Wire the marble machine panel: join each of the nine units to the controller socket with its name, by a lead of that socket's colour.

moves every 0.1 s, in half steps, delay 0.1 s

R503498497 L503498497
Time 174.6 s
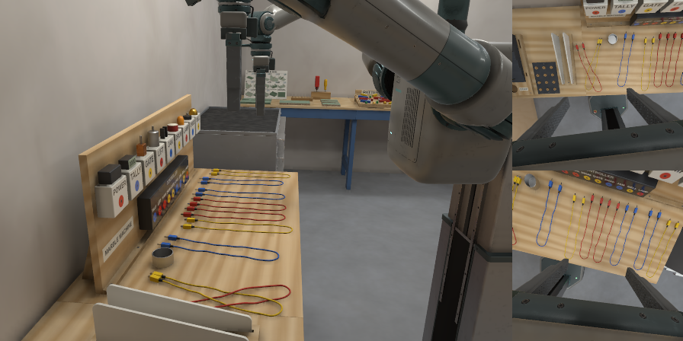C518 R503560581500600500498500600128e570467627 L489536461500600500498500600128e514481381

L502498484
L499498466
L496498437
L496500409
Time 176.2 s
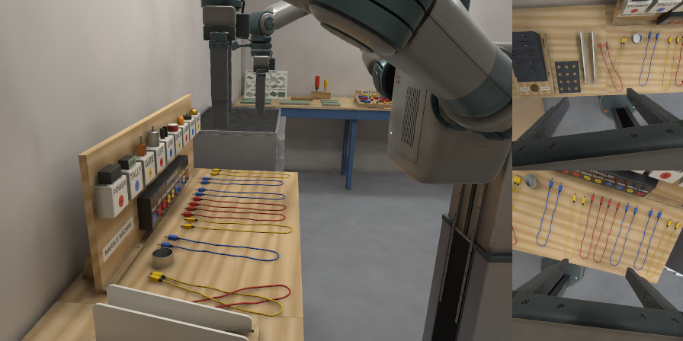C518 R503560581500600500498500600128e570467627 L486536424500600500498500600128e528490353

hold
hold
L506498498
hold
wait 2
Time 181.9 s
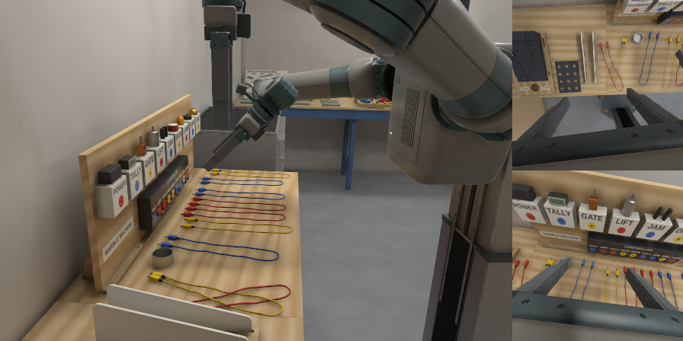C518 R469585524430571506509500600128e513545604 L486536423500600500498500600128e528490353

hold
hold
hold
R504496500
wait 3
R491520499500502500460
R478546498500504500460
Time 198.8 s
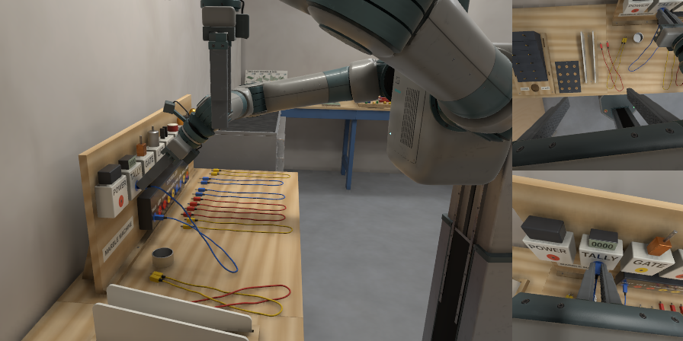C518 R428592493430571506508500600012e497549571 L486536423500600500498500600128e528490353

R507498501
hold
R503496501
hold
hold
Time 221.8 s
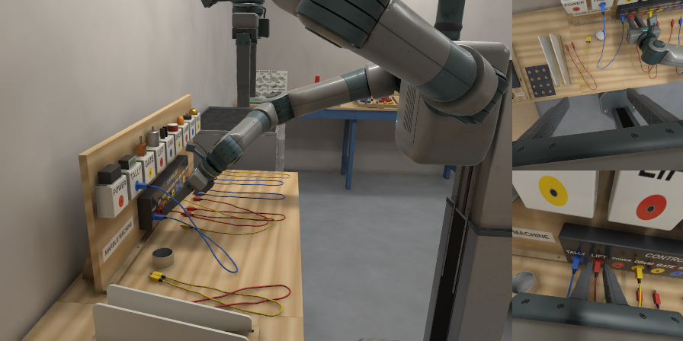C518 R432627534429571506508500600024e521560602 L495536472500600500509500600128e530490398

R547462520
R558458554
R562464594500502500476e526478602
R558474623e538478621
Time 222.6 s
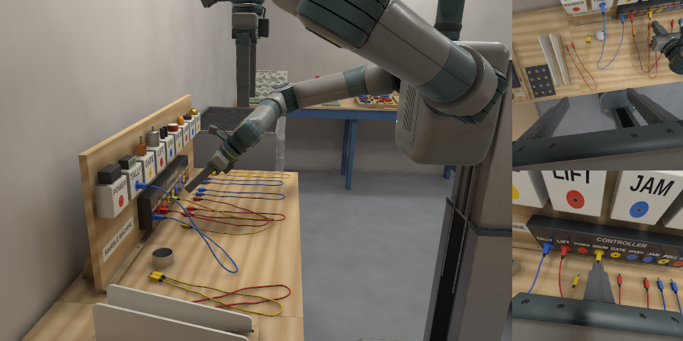C518 R447619559429570507510500600000e528556627 L495536472500600500509500600128e530490398

R549488644
R549488644
R545496639500502500500
R533514631e579488583
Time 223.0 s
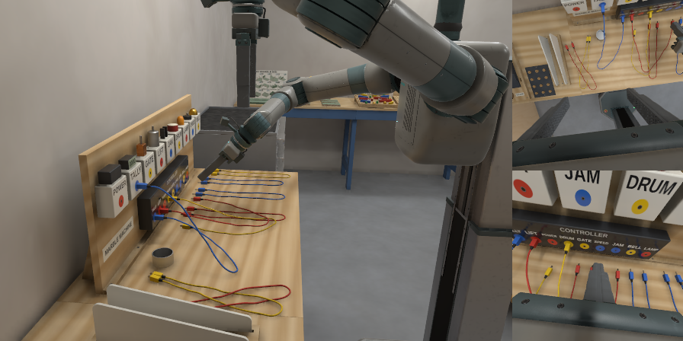C518 R454618581429570507510500599000e541552647 L495536472500600500509500600128e530490398

R516542608500502500524
R491576573
R476596538501502497500
R471592514
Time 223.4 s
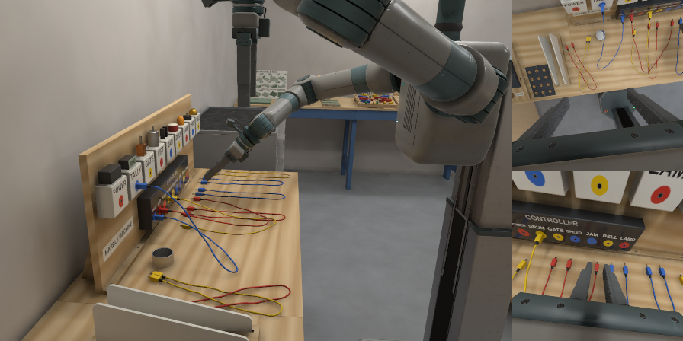C518 R456625598429570508511500599024e552552658 L495535472500600500509500600128e530490398

R477570503e485534474
R487538501
hold
R500502500
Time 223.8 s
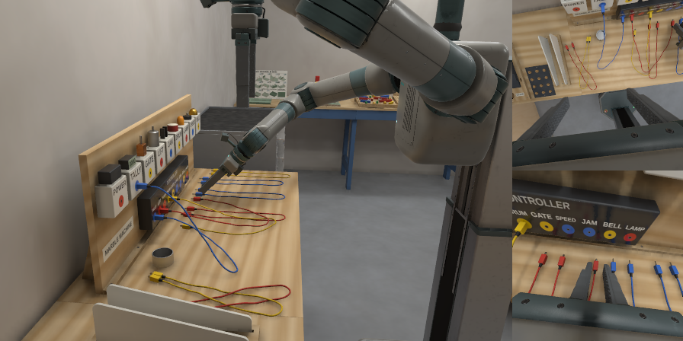C518 R452636599430571509512500599024e551558655 L495536472500600500509500600128e530490398

hold
hold
hold
hold
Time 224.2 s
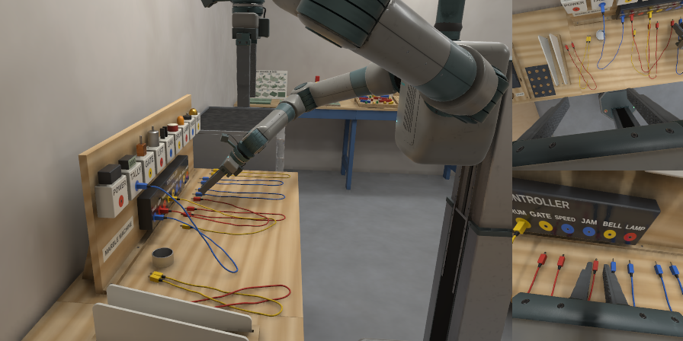C518 R452636599430571509512500599024e550558654 L495536472500600500509500600128e530490398

hold
R501498497
R500498496
hold
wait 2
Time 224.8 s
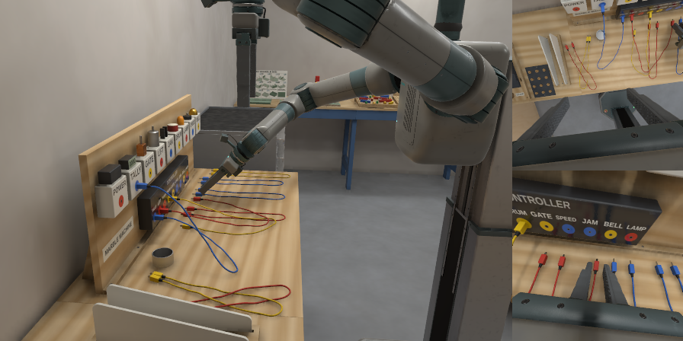C518 R452637599430571509512500599024e550559654 L495536472500600500509500600128e530490398

hold
R494508500
R486520502
R479530502
R481534501499500503500
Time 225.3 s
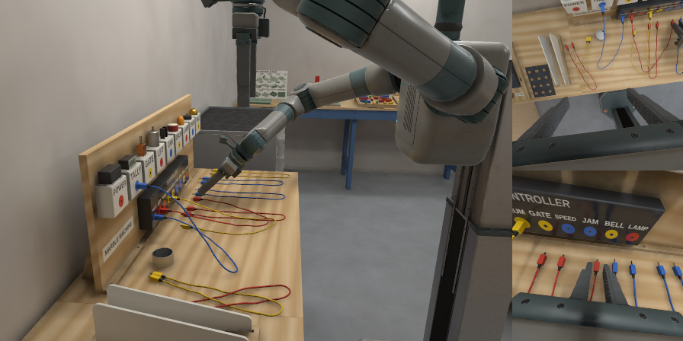C518 R450638599430571509512500599024e550559653 L495536472500600500509500600128e530490398

R486532502
R491528499
R494518502
hold
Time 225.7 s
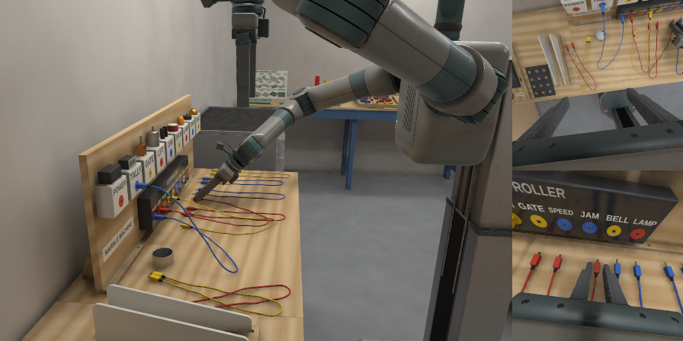C518 R448644599430570508512500599024e549563651 L495536472500600500509500600128e530490398

hold
hold
R502500499500500500476
hold
hold
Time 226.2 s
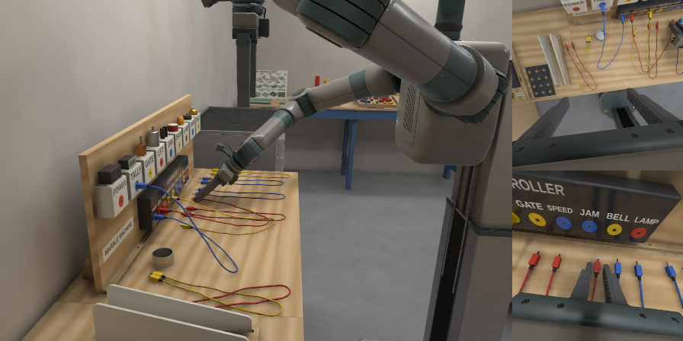C518 R448644599429570508512500599019e549564651 L495536472500600500509500600128e530490398

hold
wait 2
R512478497e499484507
R525454497
R538416498
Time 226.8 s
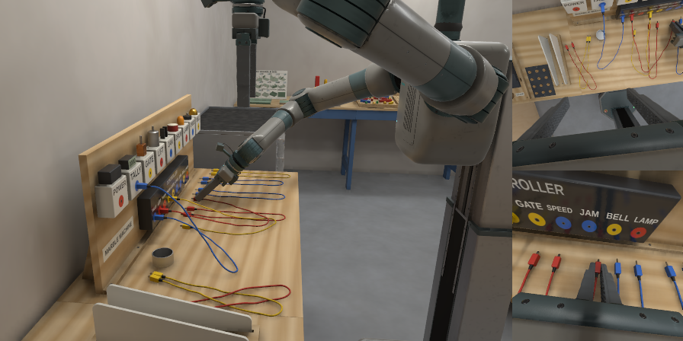C518 R448644599429570508512500599012e549563651 L495536472500600500509500600128e530490398

R548390496
R550372486500498500500e512434536
R545368473e501434523
R534380445e478442498
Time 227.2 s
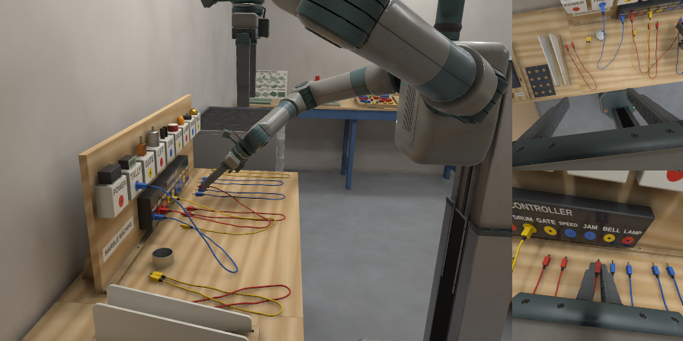C518 R454630598429570508512500599012e552556657 L495535472500600500509500600128e530490398

R518396415
R503414389502498499500
R495426375e420482424
R490432368e415482411
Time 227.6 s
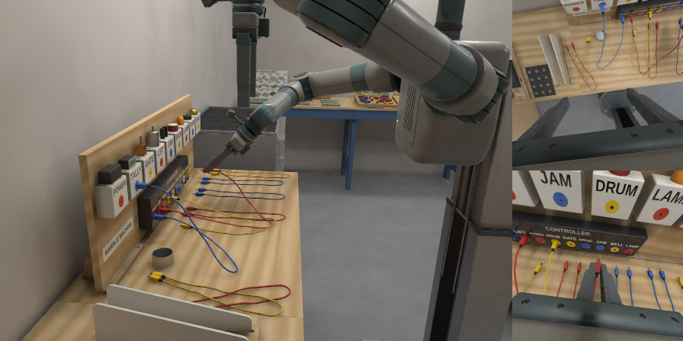C518 R458612587429570507511500599012e547548655 L495535472500600500509500600128e530490398

R489436366500498500500e417480406
R489436366e418476399
R489438366
R486438370
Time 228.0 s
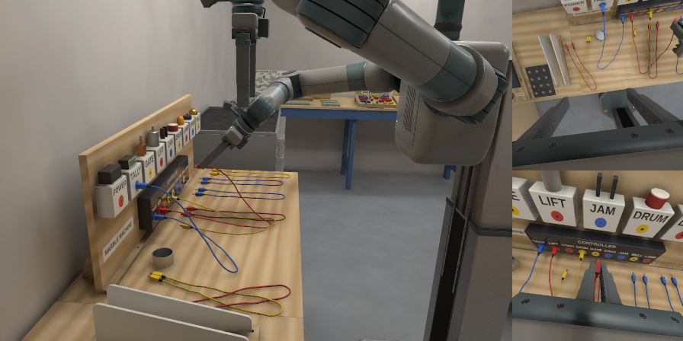C518 R456602566429570507510500600012e534545641 L495536472500600500509500600128e530490398

R482442380500498500500
R470458411e455482415
R463476446e471484445
R471490475
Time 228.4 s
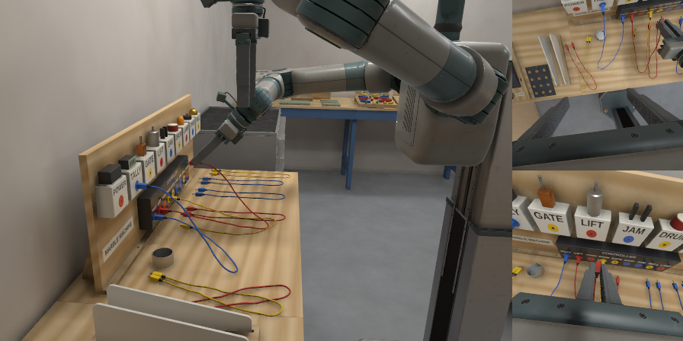C518 R453593547430571507509499600012e523542624 L495536472500600500509500600128e530490398

hold
R496496500
R501496502
hold
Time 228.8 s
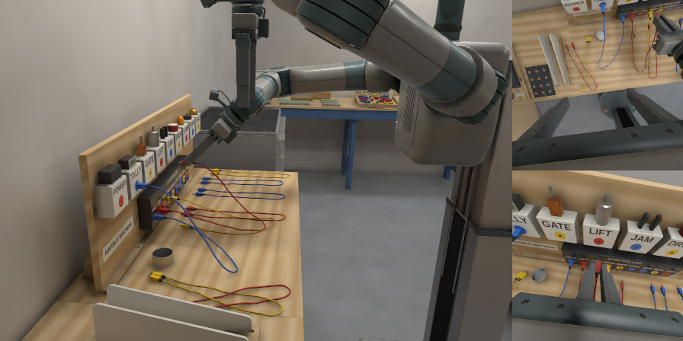C518 R449592544429571507509500600012e522540620 L495536472500600500509500600128e530490398

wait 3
R501498504
hold
hold
R503498503
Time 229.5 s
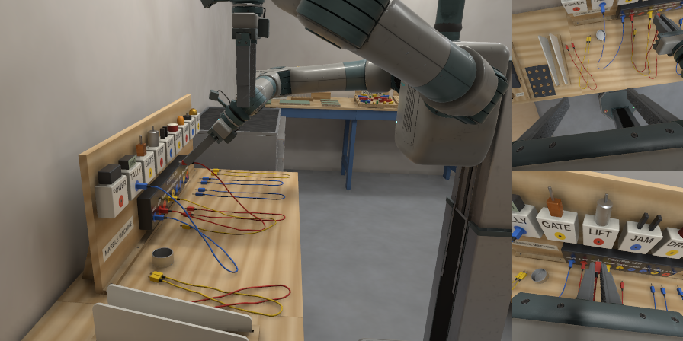C518 R449592544429571506509500600012e522540621 L495536472500600500509500600128e530490398

hold
hold
R482500499
R460500497
R441500498
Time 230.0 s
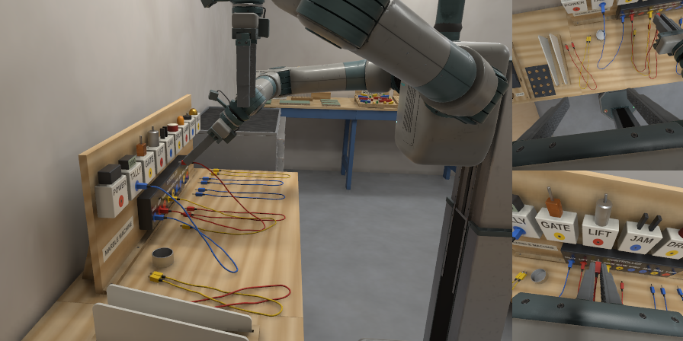C518 R447592544429571506509500600012e522540621 L495536472500600500509500600128e530490398

R433498499
R439498503
R448498504e493494481
R457498506
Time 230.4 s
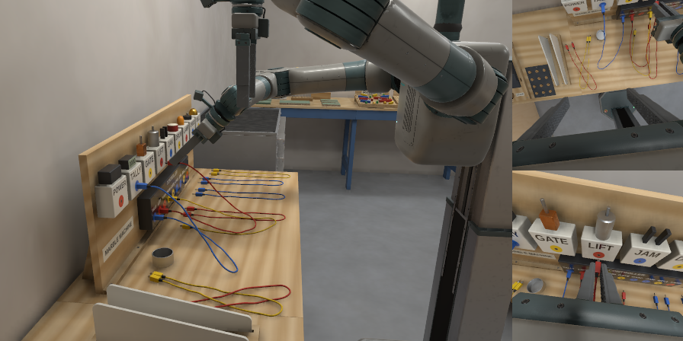C518 R437593544430571507509499600012e520540617 L495536472500600500509500600128e530490398

R463498504
R468500506
hold
hold
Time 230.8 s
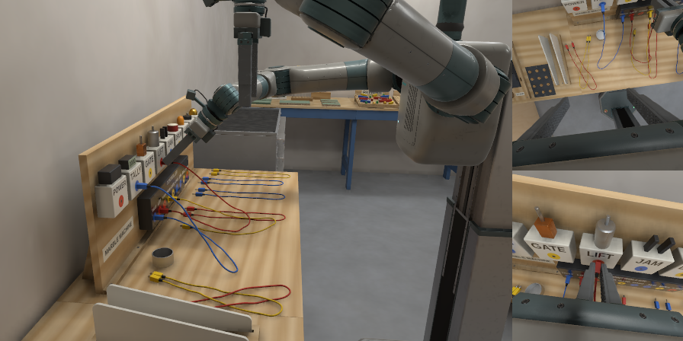C518 R433592544430571506509500600012e519539615 L496535472500600500509500600128e530490398

hold
R497500503
R508498503
R510498503
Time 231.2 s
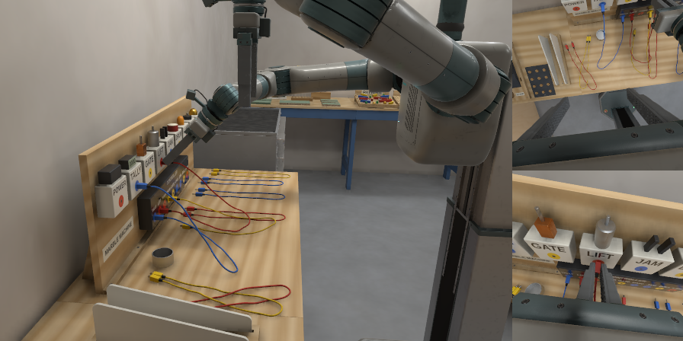C518 R433592544430571506508500600012e519539615 L495535472500600500509500600128e530490398

hold
hold
hold
hold
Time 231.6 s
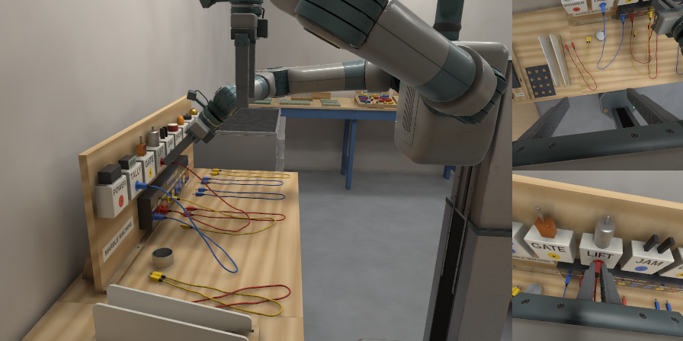C518 R433592544429570506508500600012e519540616 L495536472500600500509500600128e530490398

hold
R503496503500500500500
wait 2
R505496502
R505496502500500500512
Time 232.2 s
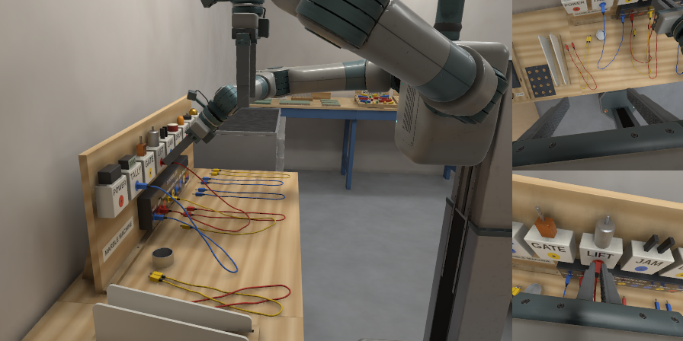C518 R433592544429570506508500600012e520540616 L495536472500600500509500600128e530490398

hold
hold
hold
R510492503500502500500
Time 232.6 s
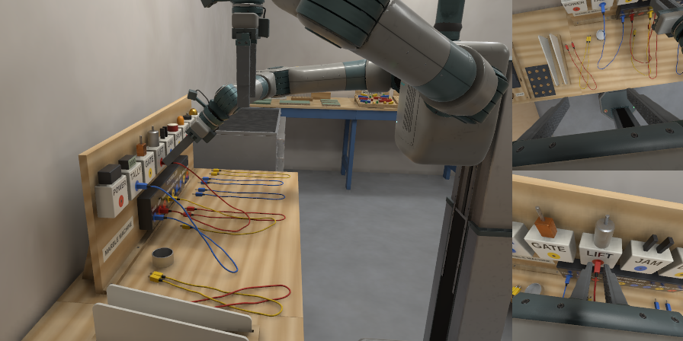C518 R433592544429570506508500600024e520540616 L495536472500600500509500600128e530490398

R527478504
R546464518
R557462555
R560470595e543486597
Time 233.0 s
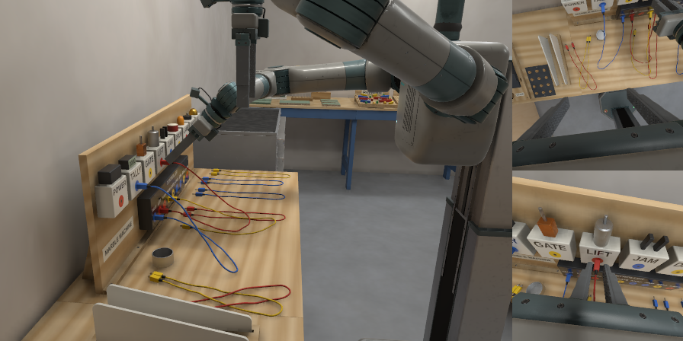C518 R436590544429570506509500600024e520539617 L495536472500600500509500600128e530490398

R553482627e557486615
R548500640e568492621
R545522639
R543544634
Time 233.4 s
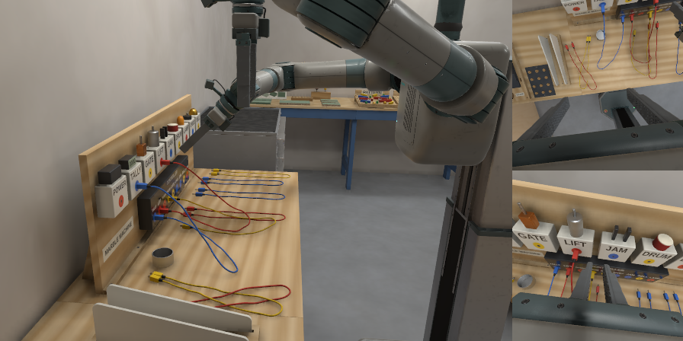C518 R445586561429570506509500600024e528536634 L495536472500600500509500600128e530490398

R544564625
R542576621e583534587
R543584616
R541586617
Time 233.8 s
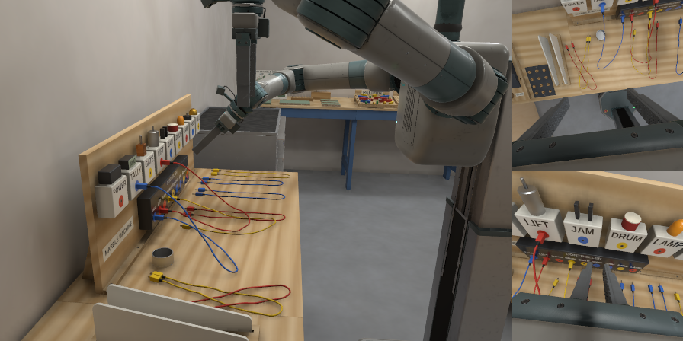C518 R451595581429570506509500600024e541541651 L495536472500600500509500600128e530490398

R542588615
R536592611
R525600600e567534542
R504608580e541536520
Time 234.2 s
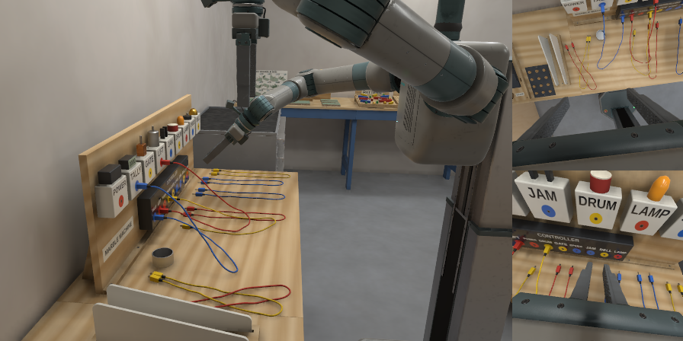C518 R457609600429571506509500600024e555546662 L495536472500600500509500600128e530490398

R482618551e508546493
R467614526e488552477
R467598509
R475570503500500500500
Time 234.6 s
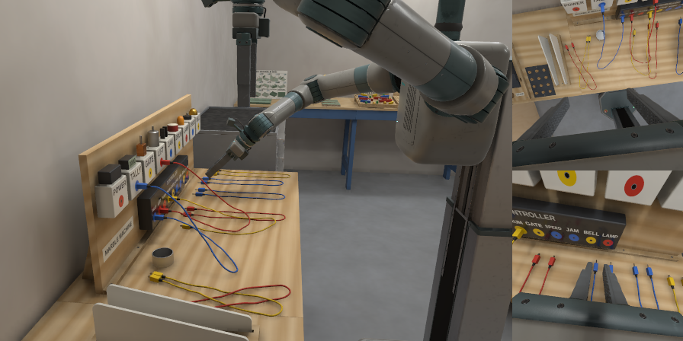C518 R456627610429571506509500600024e560553664 L495535472500600500509500600128e530490398

R489540500
hold
hold
hold
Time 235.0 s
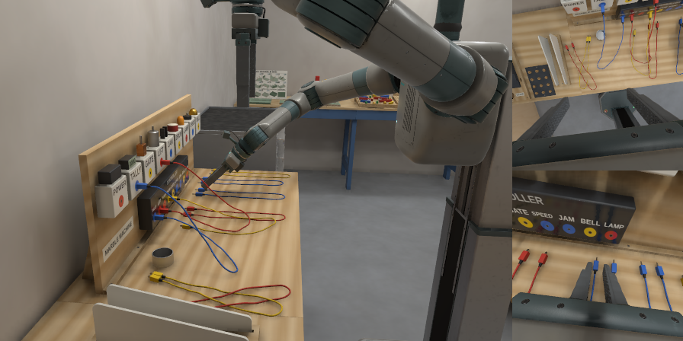C518 R453637611430571506509500600024e558558661 L495536472500600500509500600128e530490398

hold
hold
hold
R499496498
hold
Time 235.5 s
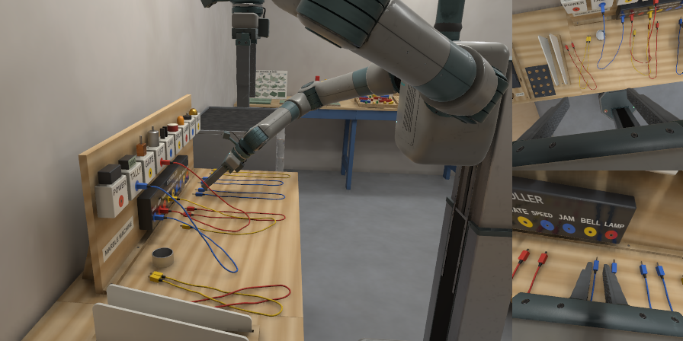C518 R452637611430571506509500600024e558558661 L495536472500600500509500600128e530490398

hold
R501496497
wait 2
R494508500
R485520500500498500500
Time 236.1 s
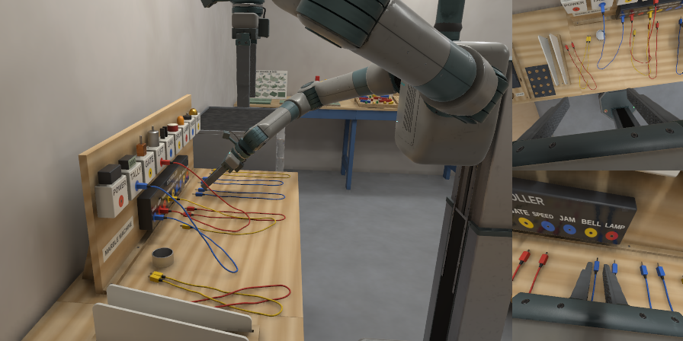C518 R452637610430571506509500600024e558558661 L495536472500600500509500600128e530490398

R480530499
R480534499
R485532500
R489528500
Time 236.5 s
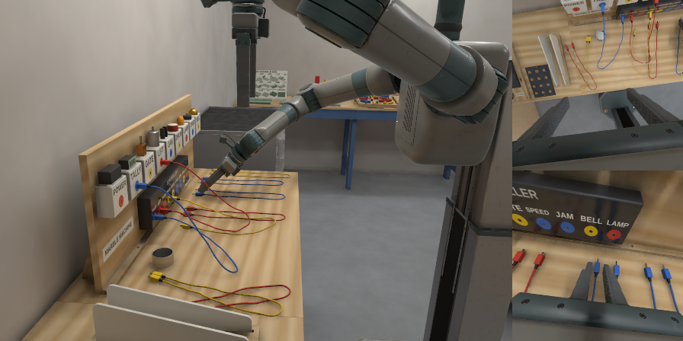C518 R449641611430571506508500600024e556560659 L495536472500600500509500600128e530490398

R496520500
hold
hold
hold
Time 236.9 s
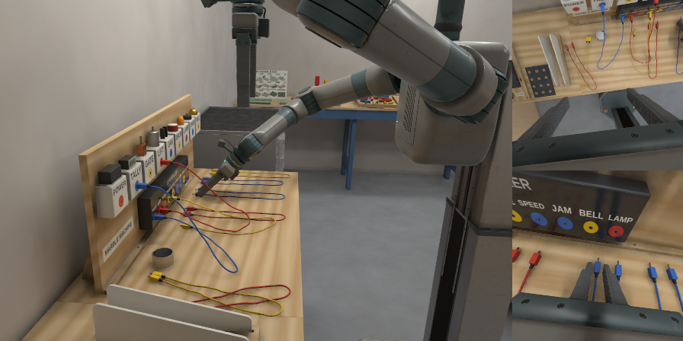C518 R448644611429571506508500600024e555562657 L495535472500600500509500600128e530490398

hold
R502500499500500500476
hold
hold
hold
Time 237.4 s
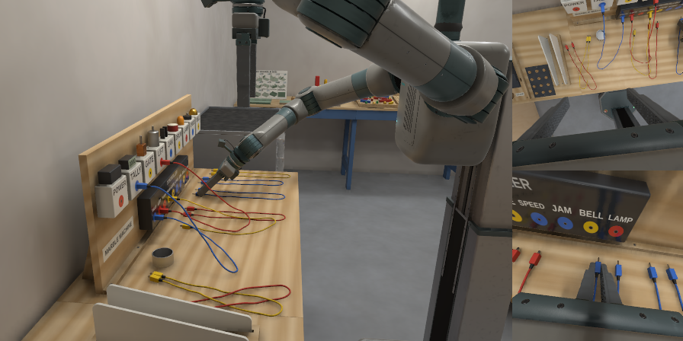C518 R448644611429571506508500600012e555562657 L495536472500600500509500600128e530490398

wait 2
R510484498e497486503
R519464494
R529436482
R534416467
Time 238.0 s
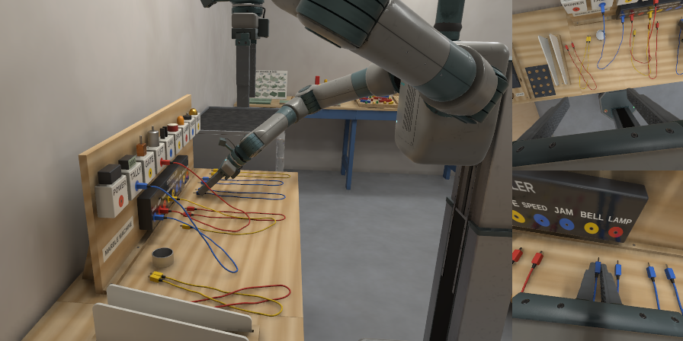C518 R449642610429571506508500600012e555561658 L495536472500600500509500600128e530490398

R533408443
R527410427500502500500e475470491
R516430418
R507454422
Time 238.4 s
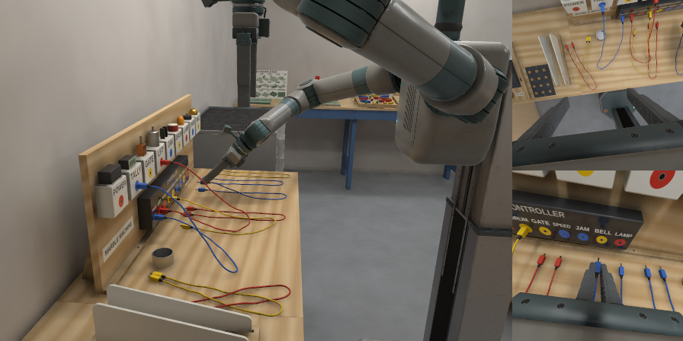C518 R454628602429571506508500600012e556556660 L495535472500600500509500600128e530490398

R498488442
R492510469
R491518489
hold
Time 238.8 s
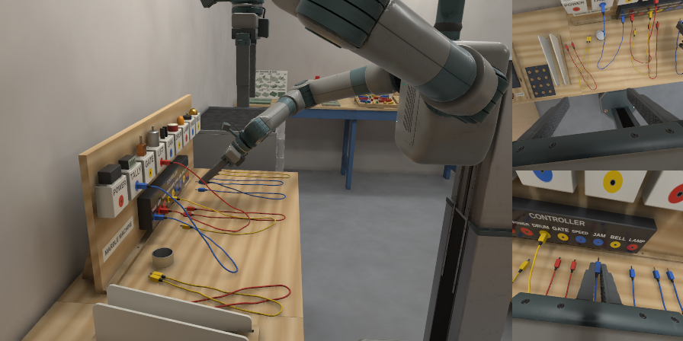C518 R453626593430571507509500600012e550556655 L495536472500600500509500600128e530490398

hold
hold
hold
R487498499
R469500497
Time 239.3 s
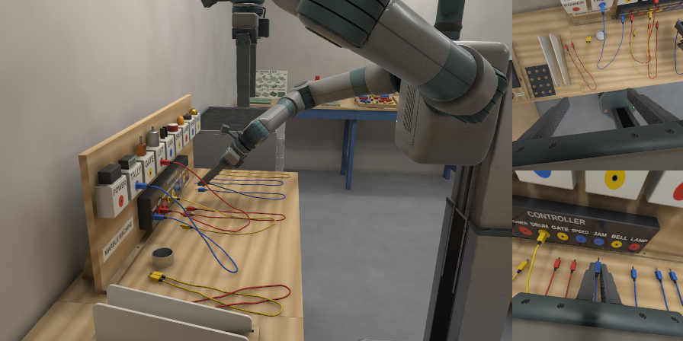C518 R453627593429571506509500600012e550557654 L495536472500600500509500600128e530490398

R452498498e470496473
R444498499e466494470
R446498500e469494471
R451498502e474496474
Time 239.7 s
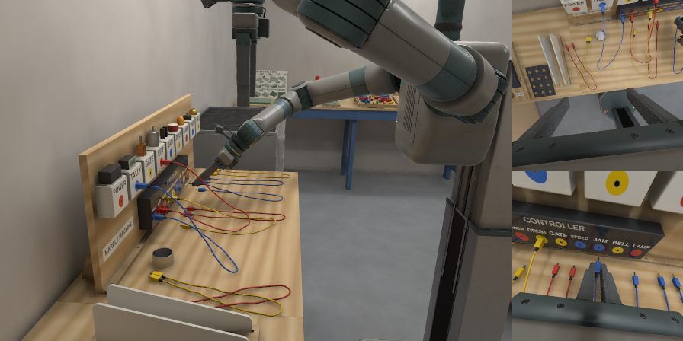C518 R447628593430571506509500600012e546557651 L495536472500600500509500600128e530490398

R460498503
R465498503
R465498505
R463502504
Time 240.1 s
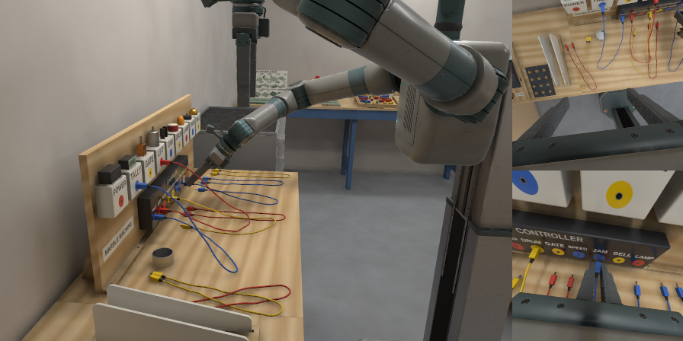C518 R440627593430571506509500600012e543556648 L495535472500600500509500600128e530490398

R474500504
R480500504
hold
hold
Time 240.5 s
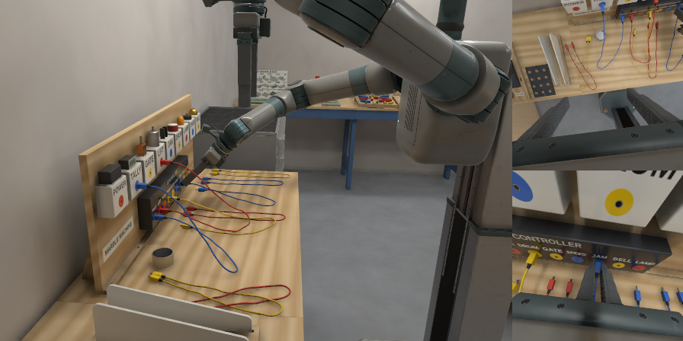C518 R437627593431572506509500600012e542556647 L496535472500600500509500600128e530490398

R496498501
R506498500
R509496501
R508496499
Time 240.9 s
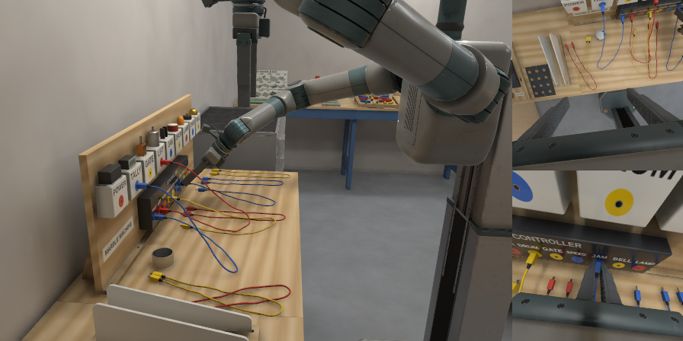C518 R437627593430572506509500600012e542556647 L495536472500600500509500600128e530490398

hold
hold
hold
hold
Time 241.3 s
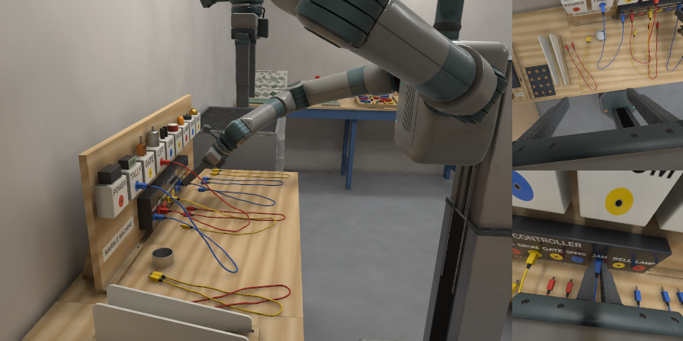C518 R437627593430571506509500600012e542556648 L495536472500600500509500600128e530490398

R504496500
hold
R504496500
hold
R504496500500500500512
hold
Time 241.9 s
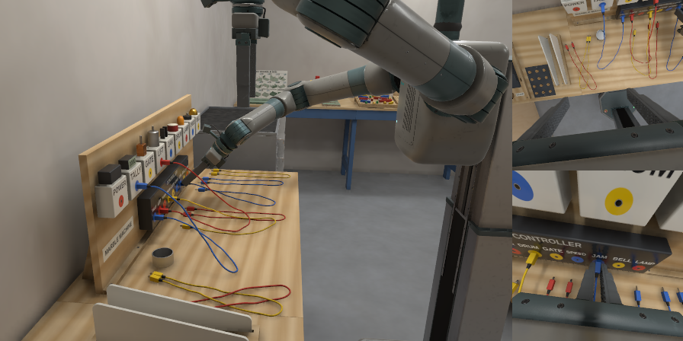C518 R437627593430571506509500600012e543556648 L495536472500600500509500600128e530490398

hold
hold
R510494498
R527478493
